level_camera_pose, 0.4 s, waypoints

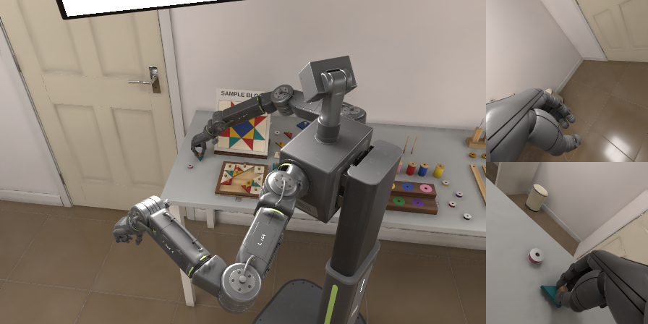R -202 1176 1435, 0 100 0, -99 0 15, 4, tips 13 31 105, 20 48 106, 5 47 106, -8 34 51, -17 33 47. L -325 953 775, 0 100 0, 89 0 -45, 17, tips 13 -25 104, 20 -54 105, 5 -54 105, -8 -33 56, -18 -33 50. Base. Camera 1200, -1 65 76, 100 1 0
R450794609500600500401500515004t500500500i500500500m500500500r500500500l500500500 L419738444500600500589500455017t500500500i500500500m500500500r500500500l500500500 B500500500

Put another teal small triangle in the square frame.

R452784609500600501401500516000t501509497i499495499m500496498r499500498l499501498 L419738444500600500589501455017t500501500i500499500m500501500r500499499l500499499
